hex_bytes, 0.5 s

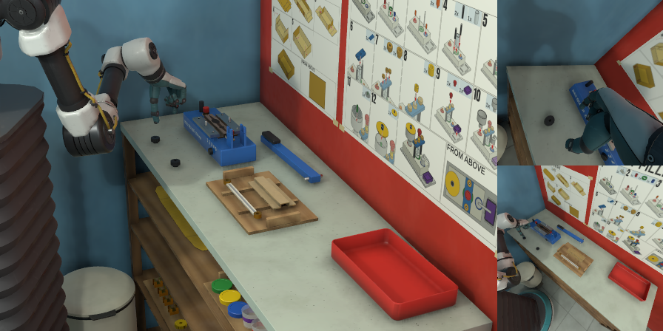R -221 767 1996, 2 100 -1, 53 0 85, 44, tips 15 4 124, 15 84 125, 6 43 74, -10 40 66, -21 39 59. Base. Camera 859, 0 42 91, 100 0 0

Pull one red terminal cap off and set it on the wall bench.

3E989E74281878FA05CDD7FF8AB802800777800800800800800800800800800800800800800
